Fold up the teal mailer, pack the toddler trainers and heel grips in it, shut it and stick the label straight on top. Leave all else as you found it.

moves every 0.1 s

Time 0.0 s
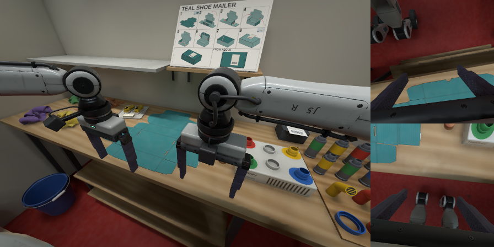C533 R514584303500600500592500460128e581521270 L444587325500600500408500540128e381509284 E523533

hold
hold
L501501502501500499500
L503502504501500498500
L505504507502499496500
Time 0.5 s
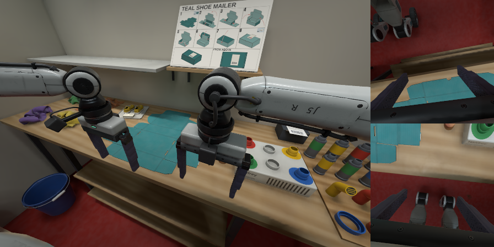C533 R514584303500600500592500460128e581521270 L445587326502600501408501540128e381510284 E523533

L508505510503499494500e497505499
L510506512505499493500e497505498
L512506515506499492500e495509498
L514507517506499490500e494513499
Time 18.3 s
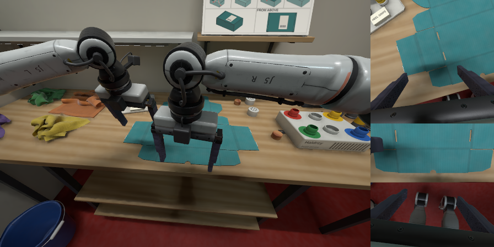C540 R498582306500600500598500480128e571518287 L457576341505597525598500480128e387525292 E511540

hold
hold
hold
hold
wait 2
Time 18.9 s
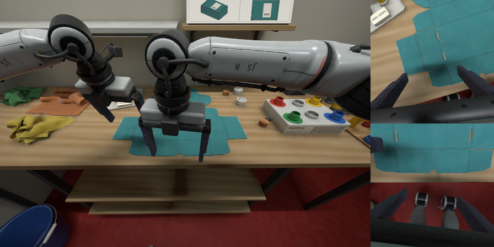C542 R494581306500600500599500486128e568518291 L451576338504597525599500485128e383525286 E508542

R515502520500520500460 L492503522504498500460
R531503541500540500460 L484507544507496500460
R537504550500548500460 L481510552508495499460
R536504548500548500460 L481510551509495499500
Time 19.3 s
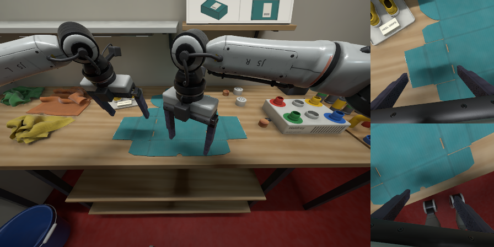C542 R504582320500600499581500441103e573518291 L445578353503594533600500490118e384527287 E508542

R536504547500548500460 L481511551510496500460
R536504548501547500460 L482513551509496500460
R536504548501547500460 L481516551509495499460e506507507
R535504547502547502460 L482519548509495499460e506506506
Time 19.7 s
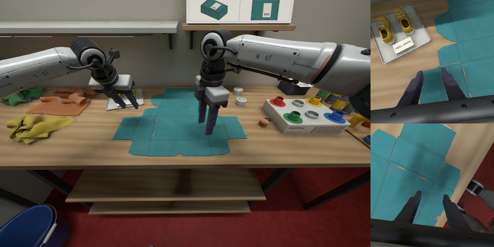C542 R520584341499600499521499402048e576520291 L437584375501590544600500497038e386530290 E508542

R533504545506545506460 L486529537508497500462
R532504543511544510460 L492536524506498500500
R531503541513544512460e532501491 L496525511
R531503541513544512473 L499509503
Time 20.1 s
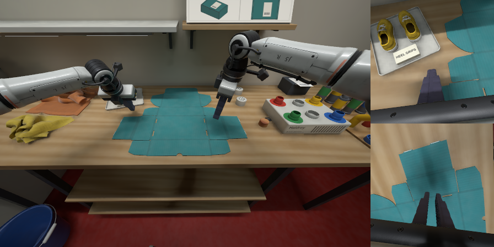C542 R535586360490598515453509412006e585522288 L433596387500586551600500501000e388535292 E508542

R530502541513544512500
R530503541513544512500
R530503541513545513500
R529506539512543512500
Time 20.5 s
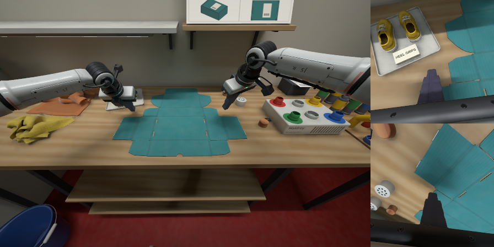C542 R547587376491592537411509455000e592525286 L433597387500586551600500501000e388535292 E508542

R523519531510533509500
R515532521507522506500 L500501500
R507530510503511503500 L500507500
R501520503 L500513500
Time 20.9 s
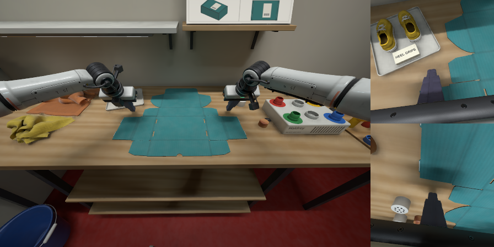C542 R556597388499586551400500498000e591531287 L433597387500586552600500501000e388536292 E508542

R499513500 L500514500
R500512499 L500512500
R500507500 L500507500
hold
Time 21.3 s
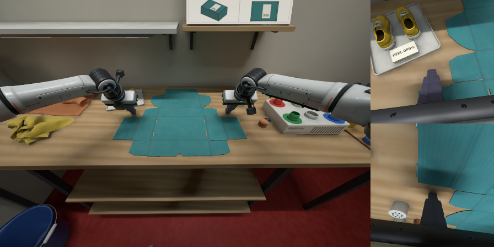C542 R556601389499585552400500499000e591533288 L433601387500585552600500501000e388537293 E508542

hold
R500505492 L500506493
R500504485 L500505486
R500503479 L500503479
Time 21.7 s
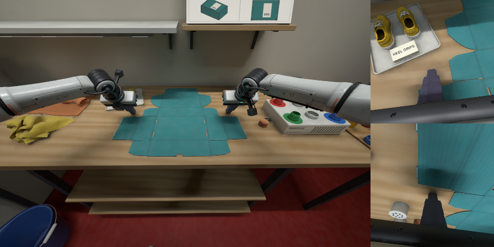C542 R556601386499585552400500499000e593532286 L433601385500585553600500501000e386537291 E508542

R500502477 L500503476497500500500
R500502471495500500500 L500503471494500500500
R500502465491500500500e512488491 L500503464491500500500
R500502462490500500500e511490492 L500503461489500500500
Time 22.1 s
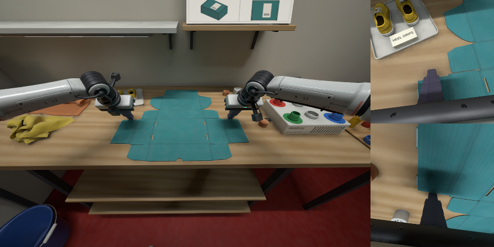C542 R556601374499588548400500499000e600528282 L433601373500588548600500501000e382536286 E508542

R501502462490500500500e511493492 L500503461490500500500
R501502463491500500500 L501503461490500500500
R501502463491500500500 L501503462489500500500
R500502463490500500500 L500503462489500500500
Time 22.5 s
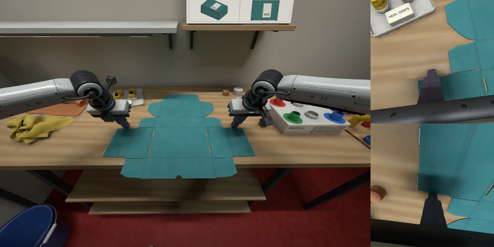C542 R556601360500593537400500499000e605526278 L433601359500593538600500501000e379536282 E508542

R500502463490500499500 L500503461489500500500
R500502463491500499500 L500503461490500500500
R501502465490500500500 L501503464491500500500
R500502479 L501502477494500500500
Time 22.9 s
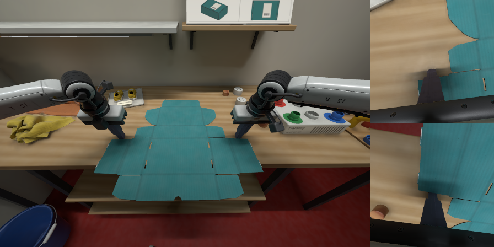C542 R556602342500597523400500499000e609524275 L433602342500597523600500501000e376535278 E508542

R500501493 L500502491
hold
R500501501499500500500
R500501501
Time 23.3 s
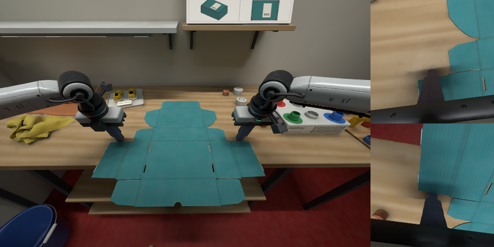C542 R556602340500598521400500499000e609524274 L433602340500598522600500501000e375535278 E508542

hold
R500498501 L500499500
R500484503 L500484501
R500469501500500502540 L500469504500501499540
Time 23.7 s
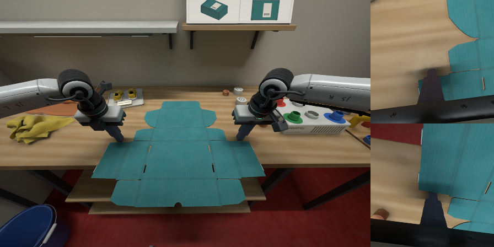C542 R556601340500598520400500499000e609523274 L433601339500598521600500501000e375535278 E508542

R501474483500500513540 L501472506502503493540
R503488463500500525540e548513450 L502483506504506487540
R503494453500500531540e553522434 L503488505505508484540
R502494452500500532536 L503489505505508484540
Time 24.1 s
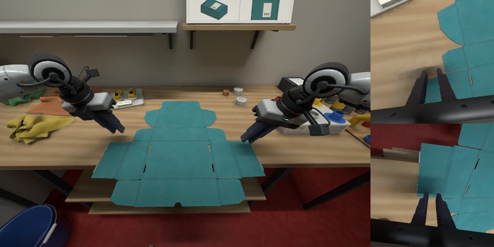C542 R557592330476595521403475499019e625527256 L434590342514596524599487494025e371535271 E508542

R502494452499500532500 L503491505504507484540
R503494452499499532500 L503490505504507484540
R503495452499499533500 L503490505505508484521
R502495452499500532500 L502490505505508484500
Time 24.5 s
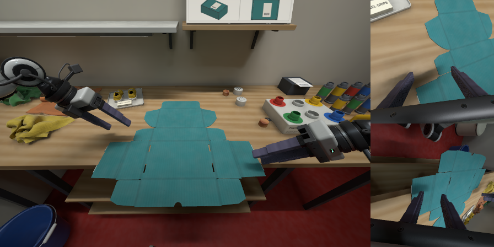C542 R558589309435573520425433499044e636537225 L435586344540588527591464481096e367536262 E508542

R499498454499500532500 L502490506505508484500
R496503456499499532500 L503490505505508484500
R490510461500499532500 L503491505505507484500
R484518466500500531500 L503490505505507484500
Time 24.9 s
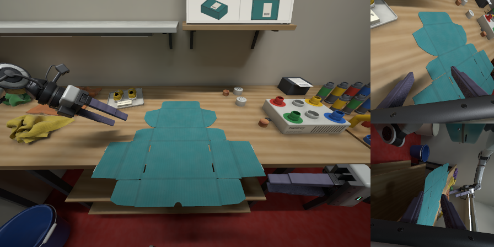C542 R556590287406528519471404500044e636539208 L437581346566571527575443466096e366538258 E508542

R481528477500500525500 L502490506504508484500
R482532488500500518500 L502490505504508485500
R488522495500500510500e499514528 L502494503503505490500
hold
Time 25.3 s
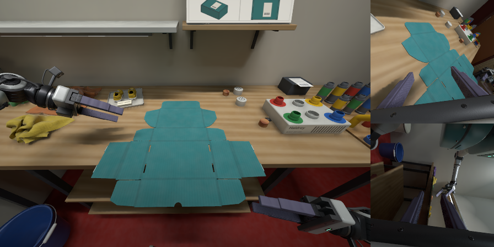C542 R549602280402500520500400501044e636546220 L437577348581554523558431456096e366539259 E508542

R499500500
hold
R496500501500501500500
R479499502500504500500
